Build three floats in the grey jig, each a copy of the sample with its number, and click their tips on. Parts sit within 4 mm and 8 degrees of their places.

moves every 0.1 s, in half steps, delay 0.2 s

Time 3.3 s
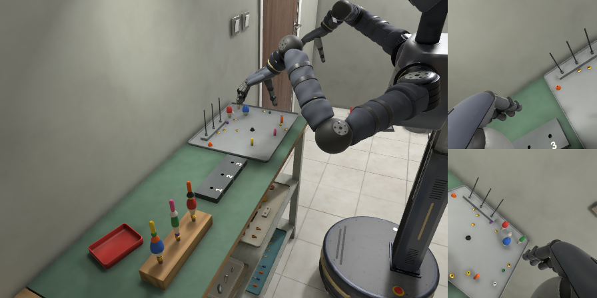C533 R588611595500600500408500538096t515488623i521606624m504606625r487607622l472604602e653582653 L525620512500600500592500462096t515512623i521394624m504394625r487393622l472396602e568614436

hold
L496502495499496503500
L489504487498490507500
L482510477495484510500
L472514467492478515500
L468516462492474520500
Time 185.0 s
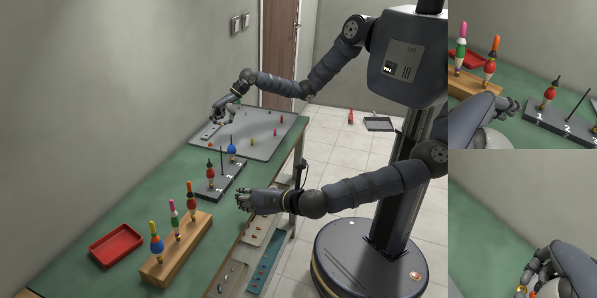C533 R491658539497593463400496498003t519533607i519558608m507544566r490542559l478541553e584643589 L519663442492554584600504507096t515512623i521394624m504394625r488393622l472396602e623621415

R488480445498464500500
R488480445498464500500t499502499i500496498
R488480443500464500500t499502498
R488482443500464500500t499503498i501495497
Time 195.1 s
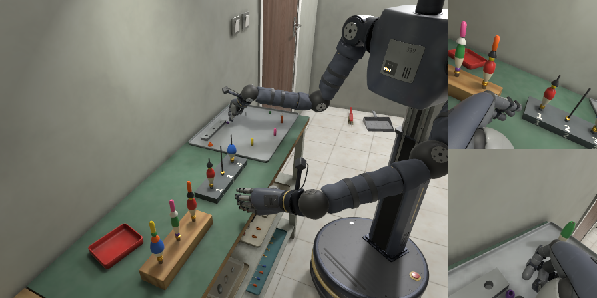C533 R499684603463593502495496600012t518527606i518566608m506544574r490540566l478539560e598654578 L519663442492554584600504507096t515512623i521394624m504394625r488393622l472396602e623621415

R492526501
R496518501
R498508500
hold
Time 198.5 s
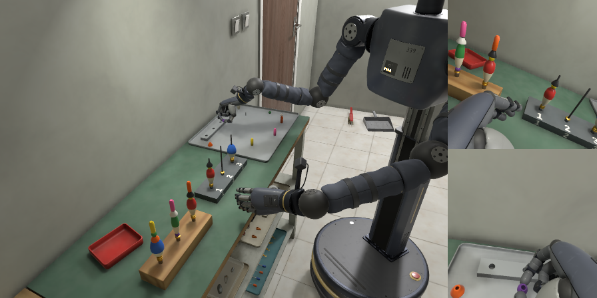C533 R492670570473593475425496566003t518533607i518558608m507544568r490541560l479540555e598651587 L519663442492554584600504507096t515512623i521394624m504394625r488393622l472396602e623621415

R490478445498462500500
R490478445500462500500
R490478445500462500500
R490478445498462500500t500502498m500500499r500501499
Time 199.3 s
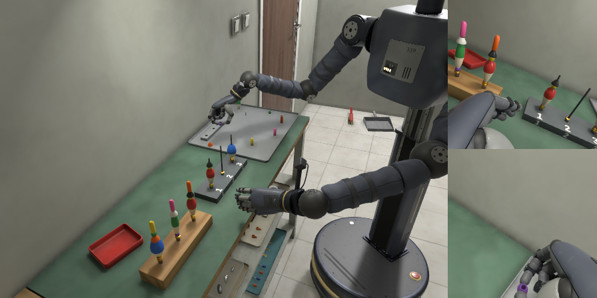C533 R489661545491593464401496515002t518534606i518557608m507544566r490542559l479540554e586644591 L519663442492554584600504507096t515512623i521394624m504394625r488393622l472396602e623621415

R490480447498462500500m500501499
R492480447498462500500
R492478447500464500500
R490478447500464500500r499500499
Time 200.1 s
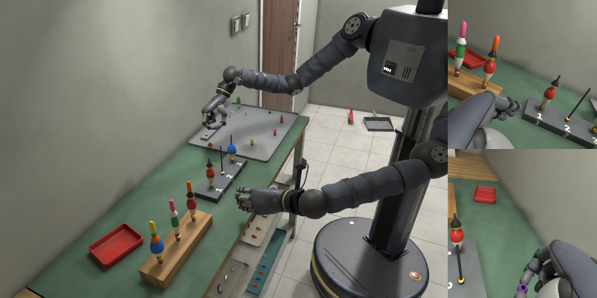C533 R486652520513593465410497457002t518533606i518557608m507545565r490542558l478541553e567633582 L519663442492554584600504507096t515512623i521394624m504394625r488393622l472396602e623621415

R492478445500464500500t500502499l501499502
R494480442500464500500i501496498m500500502
R500488441500466500500
R508498442500470500500
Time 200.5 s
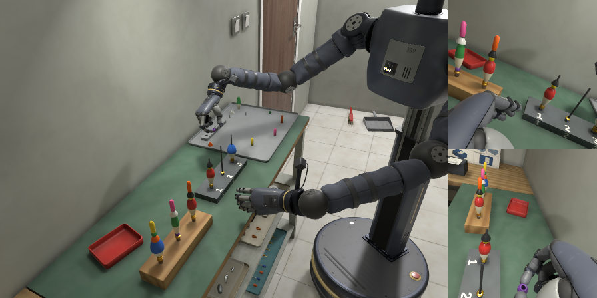C533 R484648508522593470425496434002t518534607i518558609m507544567r490542560l478540554e558625571 L519663442492554584600504507096t515512623i521394624m504394625r488393622l472396602e623621415

R518510454500480500500t500503498
R521516470m500500499l500501499
R514514487t500502499
R506504497
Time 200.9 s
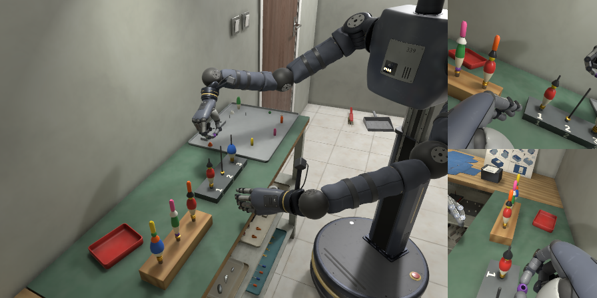C533 R487648497528593475439497421002t518534606i519557609m507544568r490542560l479540555e556623563 L519663442492554584600504507096t515512623i521394624m504394625r488393622l472396602e623621415

Rm500500501l501499501
hold
hold
hold
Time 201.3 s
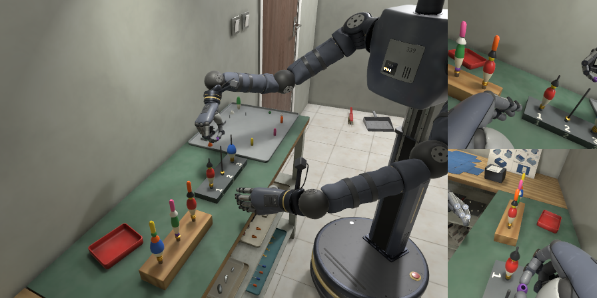C533 R488649496528593475439497421002t518533607i519557609m507544568r490542560l479540554e556623563 L519663442492554584600504507096t515512623i521394624m504394625r488393622l472396602e623621415

R505502495
R510504490
R512506490
R512508490
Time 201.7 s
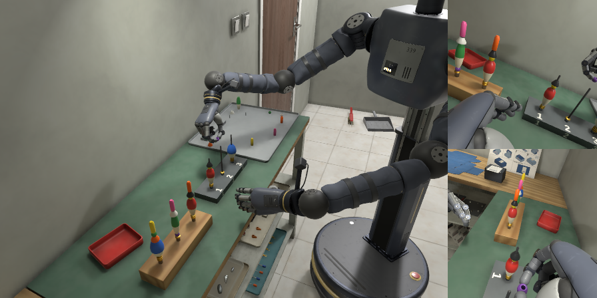C533 R489650495528593475439496421002t518533607i519557609m507544568r490542560l479540555e557624563 L519663442492554584600504507096t515512623i521394624m504394625r488393622l472396602e623621415

R509510492500498500500
R504510497
R500510500
R500512500
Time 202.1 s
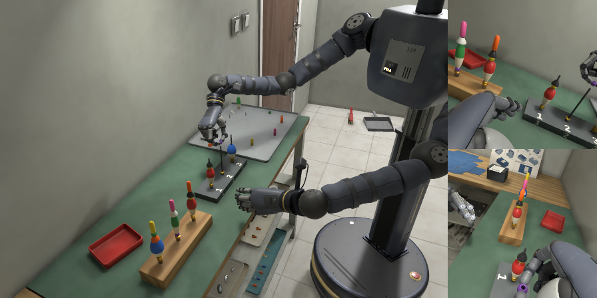C533 R491652493528593475440497420002t518533607i519557609m507544568r490542560l479540555e558626563 L519663442492554584600504507096t515512623i521394624m504394625r488393622l472396602e623621415

R500514500
R500514500
R500520500
R500528500
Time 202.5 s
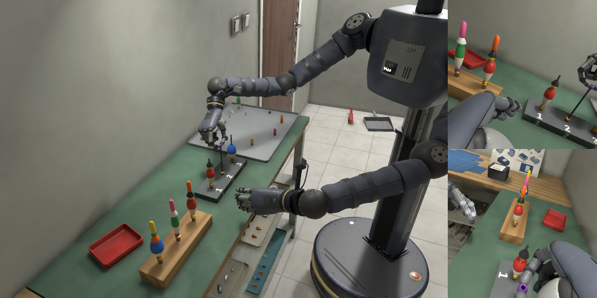C533 R491654493528593475440497420002t518533607i519557609m507544568r490542560l479540555e558626562 L519663442492554584600504507096t515512623i521394624m504394625r488393622l472396602e623621415

R500538500
R500548500
R500558500
R500562500
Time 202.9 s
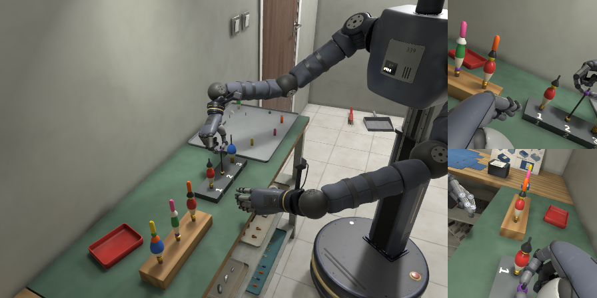C533 R491662493528593475440497420002t518533607i519557609m507544568r490542560l479540555e560628561 L519663442492554584600504507096t515512623i521394624m504394625r488393622l472396602e623621415

R500564502
R502560500
R502546500
R500530500
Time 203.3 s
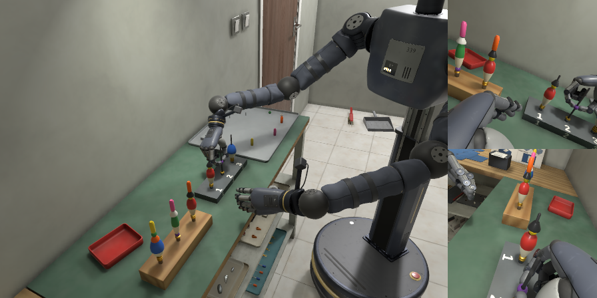C533 R491676493528593475440497420002t518533607i519557609m507544568r490542560l479540555e561630559 L519663442492554584600504507096t515512623i521394624m504394625r488393622l472396602e623621415

R500514500
hold
hold
Rt500501500i500498499
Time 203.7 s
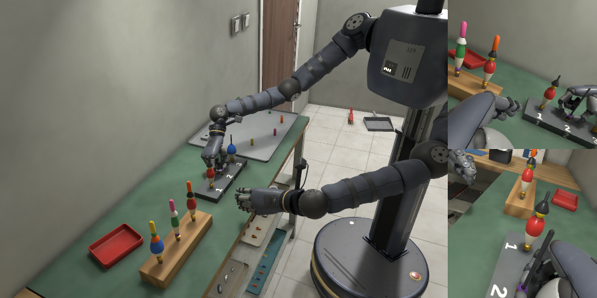C533 R491681493528593475440497420002t518533607i519557609m507544568r490542560l479540555e561630558 L519663442492554584600504507096t515512623i521394624m504394625r488393622l472396602e623621415

Rt500500499i500499500
Rt500499500i500502500
Rt500497500i500503500
Rt500496500i500504499
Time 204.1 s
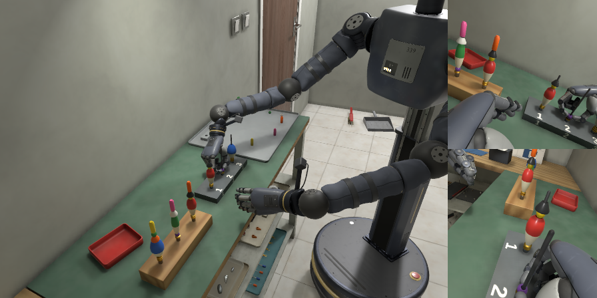C533 R491681493528593475440497420003t518533607i518558609m507544568r490542560l479540555e562630558 L519663442492554584600504507096t515512623i521394624m504394625r488393622l472396602e623621415

Rt500494501i499507499m500500502r500499502l500500501
Rt500498500m500500504r500498503l500500502
Ri499503500m500500504r500498503l500499504
R496490503m500500503r500499503l501499503
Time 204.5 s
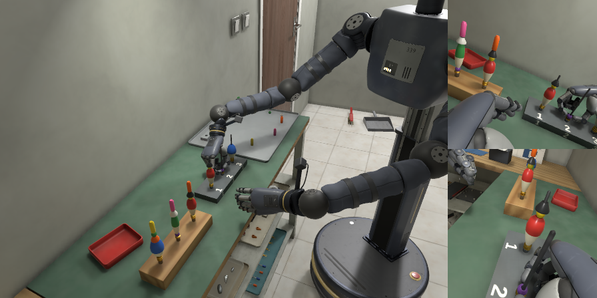C533 R491681493528593475440497420012t518527607i518564608m507544569r490541561l479540555e562630558 L519663442492554584600504507096t515512623i521394624m504394625r488393622l472396602e623621415

R491474508m500500502l500500502
R488456512r500500502
R484444515r500501502l500500501
R487436517500502500500
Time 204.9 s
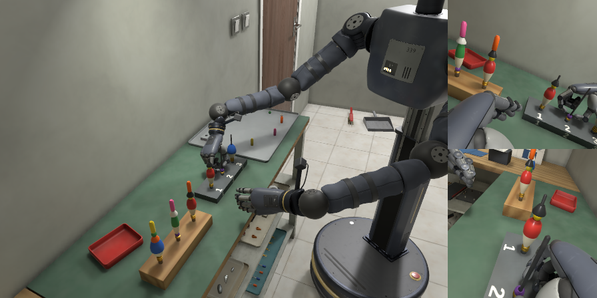C533 R490678494528593475440497420012t518528607i517566608m507544573r490540565l478539559e560629559 L519663442492554584600504507096t515512623i521394624m504394625r488393622l472396602e623621415

R490428514500504500500m499500501
R498424523500508500500
R511420539500512500500
R520424555500512498500
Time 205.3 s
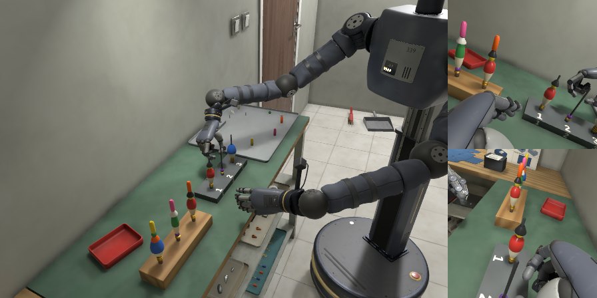C533 R487663497527593474438496422012t518528607i517566608m506544574r490540566l478539560e559627564 L519663442492554584600504507096t515512623i521394624m504394625r488393622l472396602e623621415

R522428567500512498500
R523436573500512500500
R523440573500512500500
R522450563500510498500
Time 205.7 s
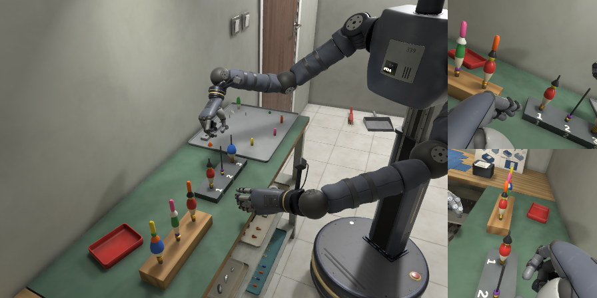C533 R491646510524593472430496429012t518528607i517566608m506544574r490540566l478539560e562629578 L519663442492554584600504507096t515512623i521394624m504394625r488393622l472396602e623621415

R516464546500506498500
R509480527
R504492509500500498500
hold
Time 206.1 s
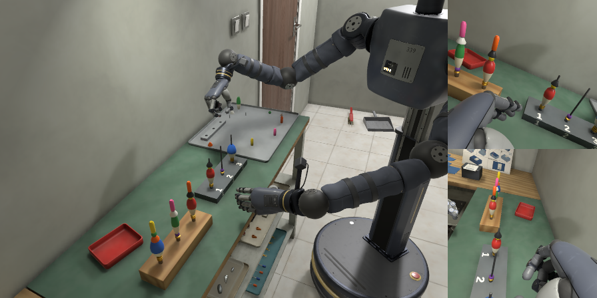C533 R495636522522593470425496434012t518528607i517566608m506544574r490540566l478539560e564628587 L519663442492554584600504507096t515512623i521394624m504394625r488393622l472396602e623621415

hold
hold
hold
hold
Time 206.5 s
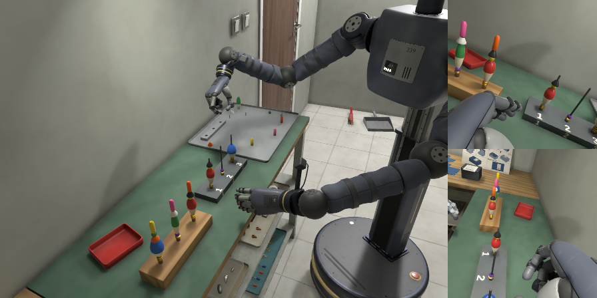C533 R495636523523593470425497433012t518528607i517566608m506544574r490540566l478539560e564628587 L519663442492554584600504507096t515512623i521394624m504394625r488393622l472396602e623621415

Rt500498504i499504505
Rt500487513i498516514
Rt499472517i497530515
Rt498469512i499532508
Rt498474503
Rt498487498i501508498
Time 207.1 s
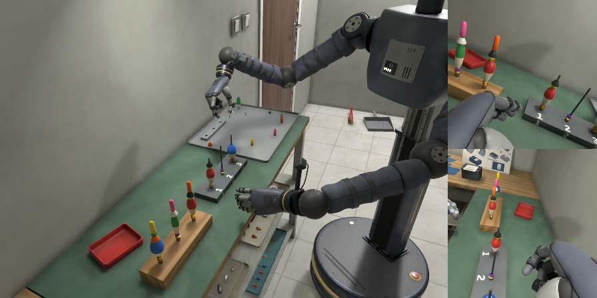C533 R495636523523593470425497433046t517507623i514592625m506544574r490540566l478539560e564628587 L519663442492554584600504507096t515512623i521394624m504394625r488393622l472396602e623621415

Rt499494498
hold
Ri500503499
R501500504t500510502i500496501
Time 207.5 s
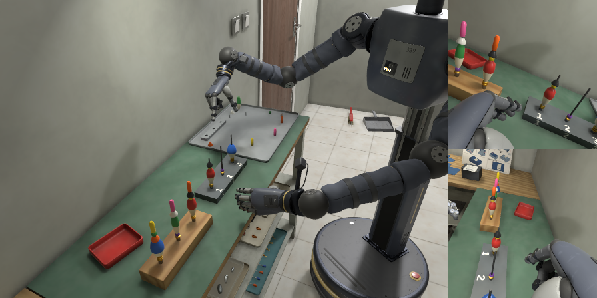C533 R495636523523593470425497433070t515488623i515602625m506544574r490540566l478539560e564628587 L519663442492554584600504507096t515512623i521394624m504394625r488393622l472396602e623621415

R504504522500504500500t500518502i500488501
R505508542500508500500t500516501
R510514567500512500500t500511500i500493499
R514518589500514500500t500511500i500493499
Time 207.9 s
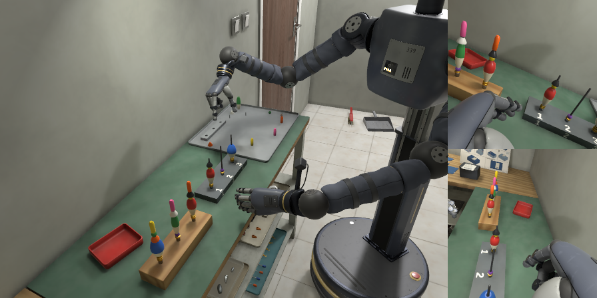C533 R496637528522593470423497436048t515504625i515591626m506544574r490540566l478539560e566629590 L519663442492554584600504507096t515512623i521394624m504394625r488393622l472396602e623621415

R515520597500516500500t500513500i500491500
R516522599500516500500t500511500i500489500
R516522599500516500500t500509500i500489500
R516520599500518498500t500498500i500499500
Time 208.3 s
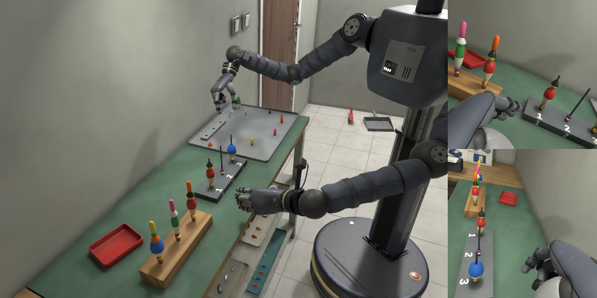C533 R499641548518593467416496445030t515517625i515580626m506544574r490540566l478539560e577631604 L519663442492554584600504507096t515512623i521394624m504394625r488393622l472396602e623621415

R515520597500518498500t500504499i500494499m501500498r500500498l501500499
R513522597502516500500t500502500i500495500m501500500r500500499l501500500
R514522599502516500500t500503499i500496499
R516522599502516500500t500507499i500493499m500500498r500500498l500501498
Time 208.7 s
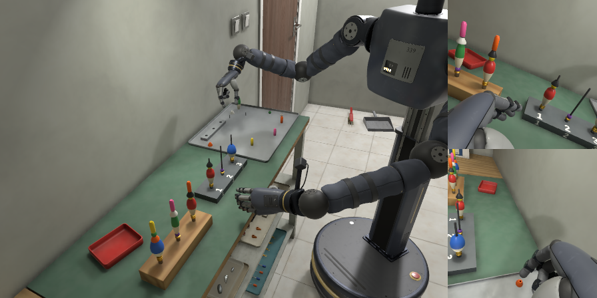C533 R502646570513593465410497457022t515522624i515573625m507544573r490540565l479539559e589631613 L519663442492554584600504507096t515512623i521394624m504394625r488393622l472396602e623621415

R515522597500518500500t500501500i500498500m499500500r500500501l500501500
R515522597500518500500t500504500i500495500m500500499r500500499l500500499
R515522597502516498500t500497501i500502501m500500502r500500501l500500501
R515522597502516498500r500500501
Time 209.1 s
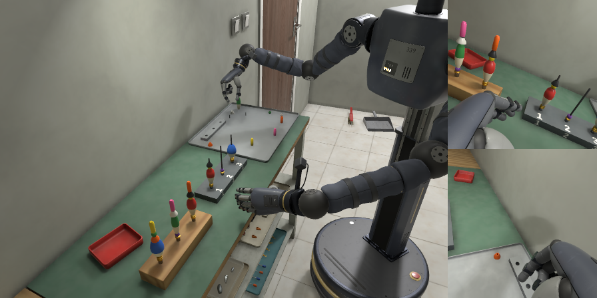C533 R505651592508593463405496470016t515525624i515569625m506543573r490540565l479540559e599632618 L519663442492554584600504507096t515512623i521394624m504394625r488393622l472396602e623621415

R514522599502518500500l500500501
R516522599500518500500
R515520597500516500500
R515520597502516500500
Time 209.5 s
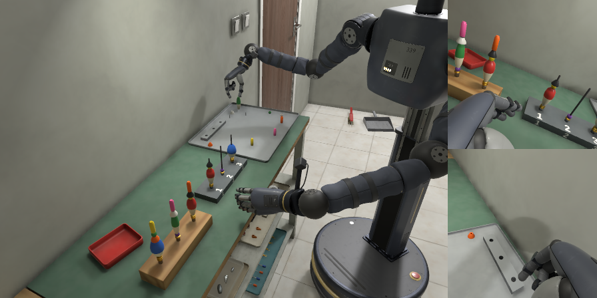C533 R508656614504592462401497483019t515523625i515571626m506543574r490540566l478539559e604632621 L519663442492554584600504507096t515512623i521394624m504394625r488393622l472396602e623621415

R513522597502516500500
R513524597502518500500
R514532591502518500500
R514540579502514500500
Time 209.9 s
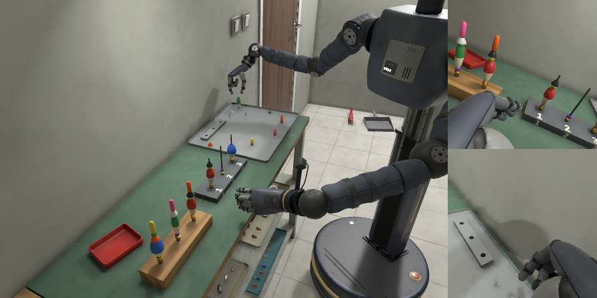C533 R511661636499593462400497496019t515523625i515571626m506543574r490540566l478539559e606629623 L519663442492554584600504507096t515512623i521394624m504394625r488393622l472396602e623621415

R508542545502510500500
R502538512
R500522498
R500506498
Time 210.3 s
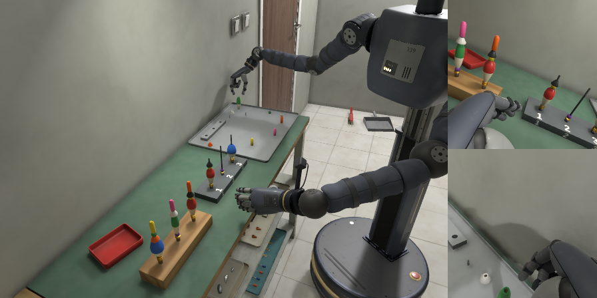C533 R513670647496593463400497504019t515523625i515571626m506543574r490540566l478539559e605629623 L519663442492554584600504507096t515512623i521394624m504394625r488393622l472396602e623621415

R500500500500500500500
hold
hold
R499510494
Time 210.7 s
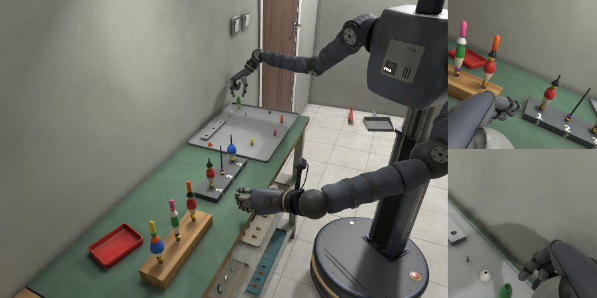C533 R513671647496593463400497504019t515523625i515571626m506543574r490540566l478539559e604629623 L519663442492554584600504507096t515512623i521394624m504394625r488393622l472396602e623621415

R500522488
R499530486
R500530488
R500524490
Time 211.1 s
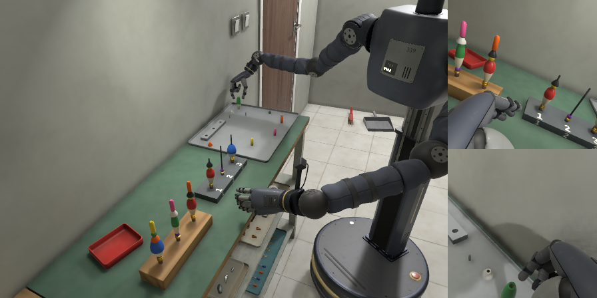C533 R513675645496593463400497504019t515523625i515571626m506543574r490540566l478539559e605631622 L519663442492554584600504507096t515512623i521394624m504394625r488393622l472396602e623621415

R499514494
R499506496
hold
hold
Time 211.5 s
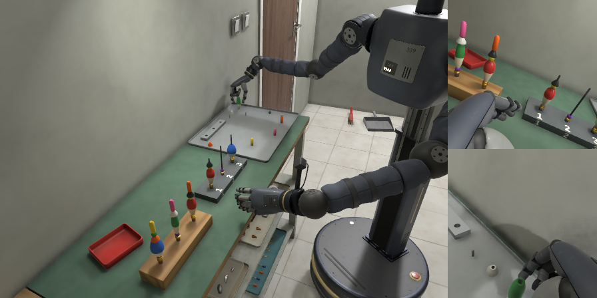C533 R512678644496593463400497504019t515523625i515571626m506543574r490540566l478539559e604632620 L519663442492554584600504507096t515512623i521394624m504394625r488393622l472396602e623621415

hold
Rt500507500i500494500
hold
Rt500507500i500493500
Rt500505500i500493500
Rt500505500i501493500
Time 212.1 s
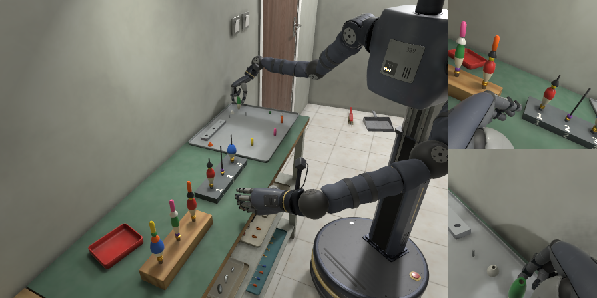C533 R513678644496593463400497504011t515529625i515566626m506543574r490540566l478539559e605633620 L519663442492554584600504507096t515512623i521394624m504394625r488393622l472396602e623621415

Rt500504498i501495498m500500499
Rt500509497i501491497m500500497r500500497l501500498
Rt501510497i501491497
R500494500t501511497i501491497m500500497r500500497l501500497
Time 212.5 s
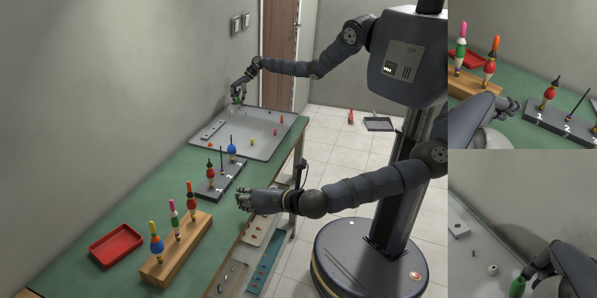C533 R513678644496593463400497504008t515529625i516562626m506544574r490540566l478539559e605632620 L519663442492554584600504507096t515512623i521394624m504394625r488393622l472396602e623621415

R500482500m500500497r500500497
R500470500m500500497r500500497l501500498
R500466500t501510498m500500497r500500497l500500498
R500464488500498500500
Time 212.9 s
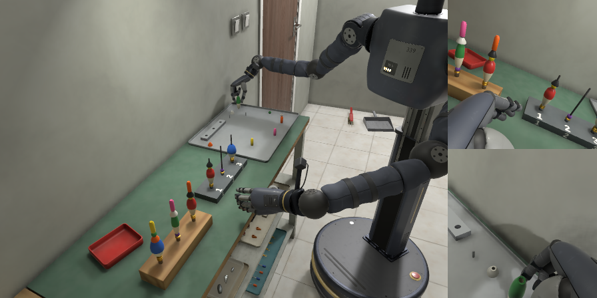C533 R512676644496593463400497504007t515531624i515562626m507544570r490540562l479539556e605632621 L519663442492554584600504507096t515512623i521394624m504394625r488393622l472396602e623621415

R494456467500496500500m500500497r500501497l500500498
R487458439500492500500
R482468414500486500500m500500497r500501498l500501498
R478474400500484500500
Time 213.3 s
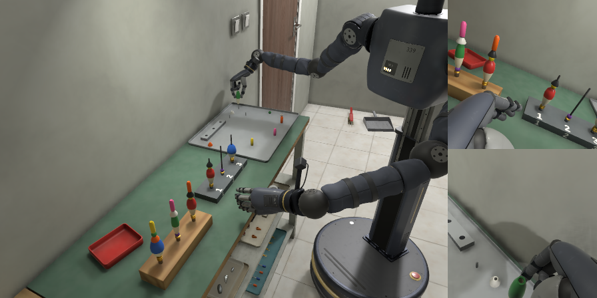C533 R511667639497593463400497502008t515530625i515562625m507544566r490541559l479540553e607632622 L519663442492554584600504507096t515512623i521394624m504394625r488393622l472396602e623621415

R477474396498484500500m500501498r500501498
R477474396498482500500m500501498l500501499
R477474396500482500500
R477474396500484500500r499502499l500501499
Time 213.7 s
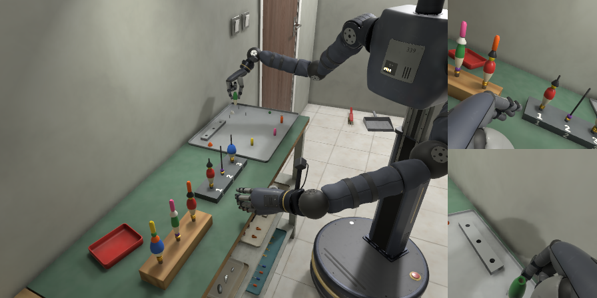C533 R507661617501593463401497489008t515531625i515562625m507545564r490542557l478541552e604634619 L519663442492554584600504507096t515512623i521394624m504394625r488393622l472396602e623621415

R479474396498484500500
R479474396498484500500
R478474398498484500500
R478474398498484500500
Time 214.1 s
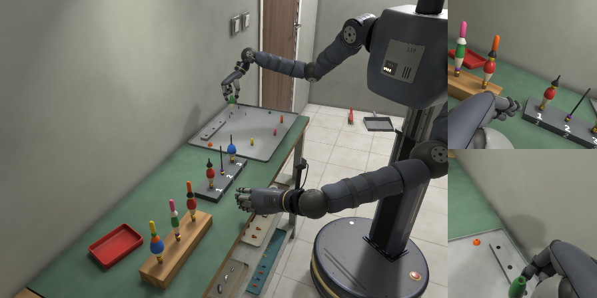C533 R502655593506593463403497477008t515531625i515562625m507545562r490543556l478542551e597634615 L519663442492554584600504507096t515512623i521394624m504394625r488393622l472396602e623621415

R477474396500484500500
R477474396500482500500
R479474396498482500500
R479474396498484500500
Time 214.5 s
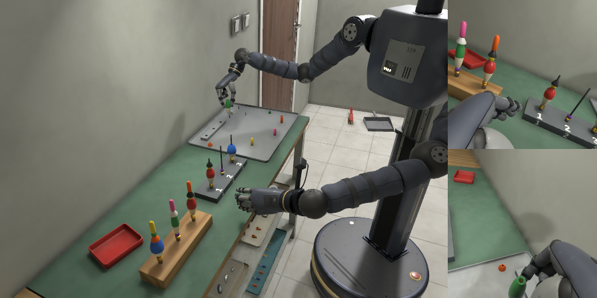C533 R497650570511593465407498464008t515531625i515562625m507545562r490543555l478542551e585632610 L519663442492554584600504507096t515512623i521394624m504394625r488393622l472396602e623621415

R477474396500484500500
R477474396500484500500
R479474396498484500500
R479474396498484500500
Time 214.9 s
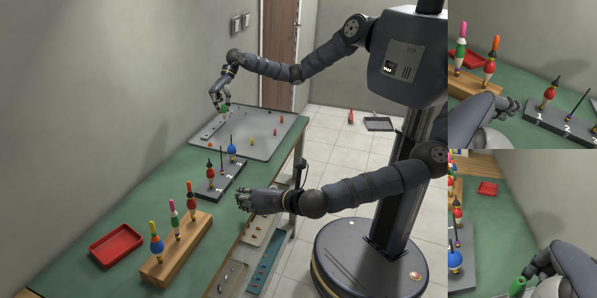C533 R492644547516593467412498452008t515531625i515562625m507545562r490543555l478542551e573630599 L519663442492554584600504507096t515512623i521394624m504394625r488393622l472396602e623621415

R477474396498484502500
R477474396500484502500
R479476396500484500500
R486482399498486500500
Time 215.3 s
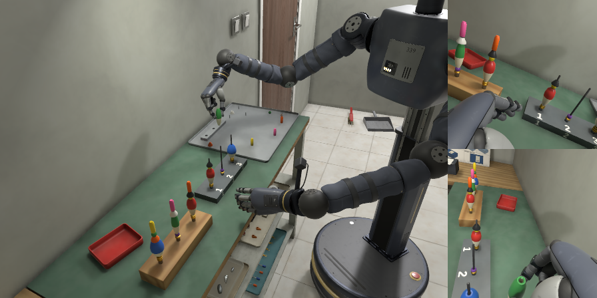C533 R488638524520593468419498441008t515531625i515562625m507545562r490543555l478542551e561626583 L519663442492554584600504507096t515512623i521394624m504394625r488393622l472396602e623621415

R495492407498488502500
R505504426500492502500
R513514449
R513514473
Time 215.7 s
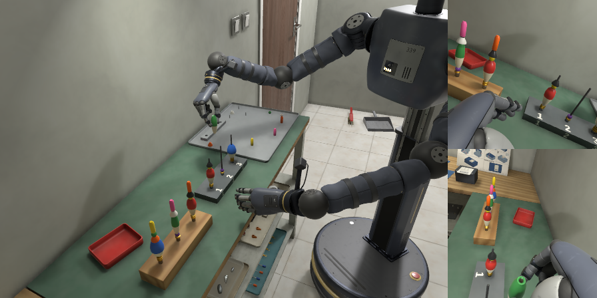C533 R485636502523593471426498433008t515531625i515562625m507545562r490543555l478542551e555622568 L519663442492554584600504507096t515512623i521394624m504394625r488393622l472396602e623621415

R506508491
R502502500
hold
hold
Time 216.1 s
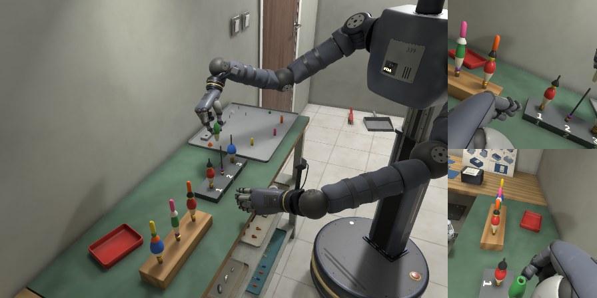C533 R487638497523593471426497433008t515531625i515562625m507545562r490543555l478542551e556623566 L519663442492554584600504507096t515512623i521394624m504394625r488393622l472396602e623621415

R505502495
R510504490
R512506488
R512506490
